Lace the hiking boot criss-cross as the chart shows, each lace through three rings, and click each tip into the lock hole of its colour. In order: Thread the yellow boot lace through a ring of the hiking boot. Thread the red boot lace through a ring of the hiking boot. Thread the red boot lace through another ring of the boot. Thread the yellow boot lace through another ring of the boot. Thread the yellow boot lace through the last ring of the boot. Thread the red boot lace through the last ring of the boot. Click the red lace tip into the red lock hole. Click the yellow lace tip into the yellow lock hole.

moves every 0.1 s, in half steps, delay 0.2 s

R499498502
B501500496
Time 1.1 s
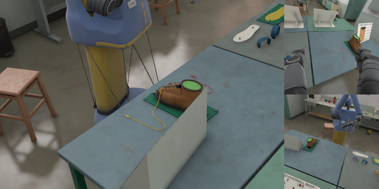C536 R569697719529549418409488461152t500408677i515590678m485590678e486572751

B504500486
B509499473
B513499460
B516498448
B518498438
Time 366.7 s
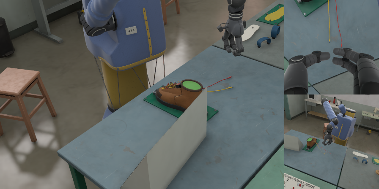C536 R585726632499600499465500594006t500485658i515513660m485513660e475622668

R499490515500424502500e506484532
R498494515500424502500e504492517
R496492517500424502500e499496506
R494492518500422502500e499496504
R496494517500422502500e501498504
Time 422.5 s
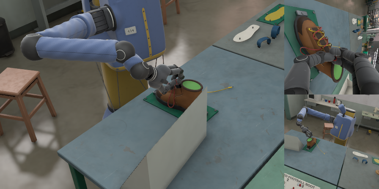C536 R516744596557563553560424525000t500496654i515503658m485511661e367690608

R503502505
hold
hold
hold
R503504505
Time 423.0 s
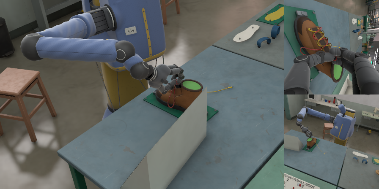C536 R516744596556563554560424525000t500496655i515503658m485511661e367689608

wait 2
R501502506
R499500506
hold
R501500506
hold
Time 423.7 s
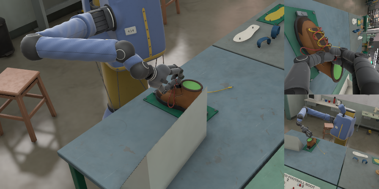C536 R516744596556563554560424525000t500496655i515503658m485511661e367689608

hold
hold
R501498506
R499496506
hold
hold
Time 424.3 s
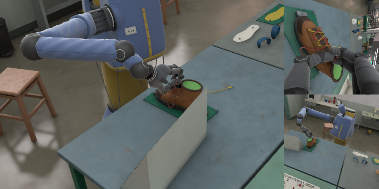C536 R516743596556563554560424525000t500496655i515503658m485510662e367689608

hold
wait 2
R501496504
R499494504
hold
hold
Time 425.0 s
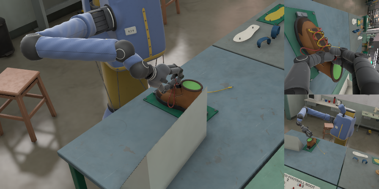C536 R515743596556563554561424525000t500495655i515503658m485510662e367689608

hold
hold
hold
hold
hold
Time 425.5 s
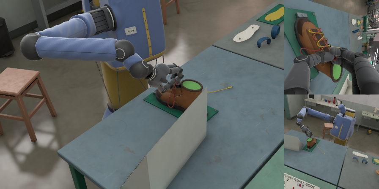C536 R515743596556563554560424525000t500495655i515503658m485510662e367689608

hold
hold
hold
hold
hold
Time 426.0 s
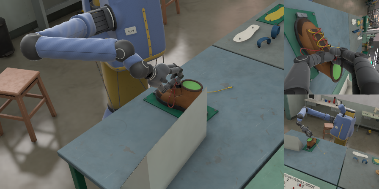C536 R515743596556563554560424525000t500495655i515503658m485510662e367689608

hold
hold
hold
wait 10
R495484505
R489472507
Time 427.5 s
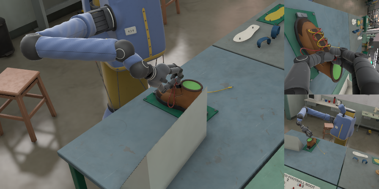C536 R515743596556563554560424525000t500495655i515503658m485510662e367689608

R482476500497500505500
R473492490493502512500
R462512470486502518500
R452530454480502526500
R442544440473502533500e539424515
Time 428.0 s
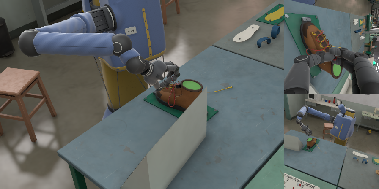C536 R509741593552569550566430528000t500495655i515503658m485510662e366683611

R434552434468502539500e547420517
R429556429467504541500e551430514
R427560427467504541500e552444510
R430560426467504541500
R433560430466504539500
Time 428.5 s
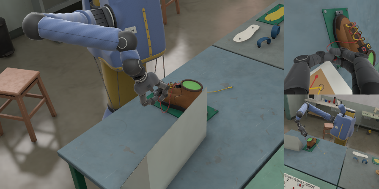C536 R492755576530590530582459539000t500495655i515503658m485510662e374668614

R444554442469504534500
R456548453474502529500
R473546474482502519500e529500493
R489544488e514512490
R498532499497500503500
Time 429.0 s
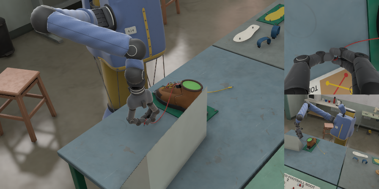C536 R476772558502600505590496543000t500495655i515503658m485510662e385661615

R499522502
R500514502
R500508502
R501504504
hold
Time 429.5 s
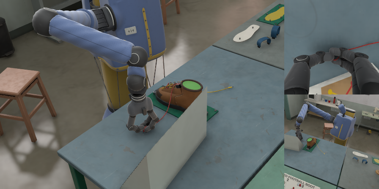C536 R476778558501600504590497543000t500495655i515503658m485510662e386664613

R500498502
hold
hold
hold
hold
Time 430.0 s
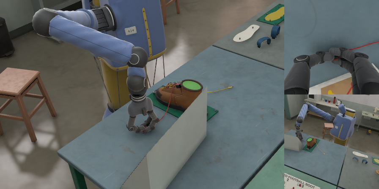C536 R476779558501600503590497543000t500496655i515503658m485510662e386664613

Rt500510494i500491495m500484490
Rt500502498i500499498m500492494
Rt500493502i500508501m500501497
Rt500490503i500511502m500504498
Rt500489504m500504498
Rt500492503m500504499
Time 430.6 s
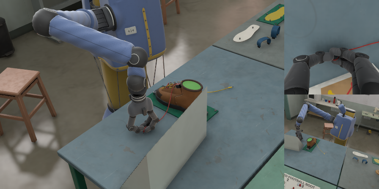C536 R476779558501600503590497543000t500492655i515506658m485511661e386664613

Rt500497501m500501500
Rt500501500
hold
hold
R502484501
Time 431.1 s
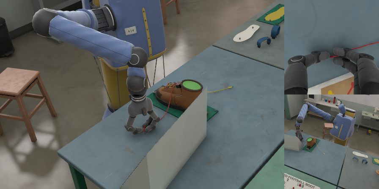C536 R476779558501600503590497543008t500484659i515514660m485514660e386664613

R504474499500502500500
R507472486500510500500
R511478470502520500500
R516480457502528501500
R516482457502528501500e547504489
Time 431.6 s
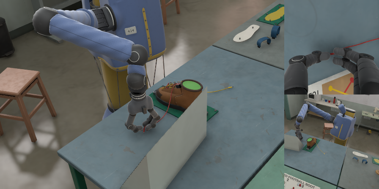C536 R477775555502600504593497538007t500485659i515514660m485514660e388664613

R512488474500518500500
hold
hold
hold
hold
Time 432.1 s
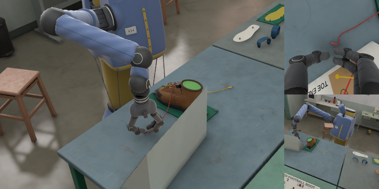C536 R479772548502600505597497522007t500485659i515514660m485514660e394664612

hold
R497490503500532500500
R493484504500566500500
R491486504500578500500e480518495
R493492506500580500500e483518496
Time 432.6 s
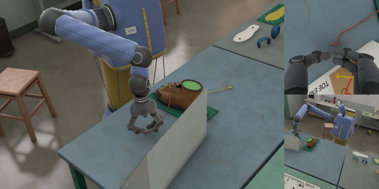C536 R479771548503600504600497506007t500485659i515514660m485514660e391665611

R493496506500580500500e483512498
R491502506500578500500e486502501
R491506506500578500500e484508500
R493508506500572498500e480522495
R497504503500546498500
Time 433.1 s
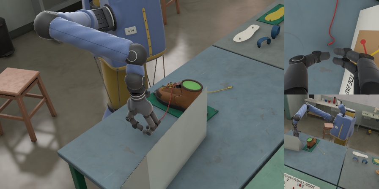C536 R476771549504600501577498436007t500485659i515514660m485514660e386667612

R499500502
hold
hold
R517512520500496500500
R533526535502494500500
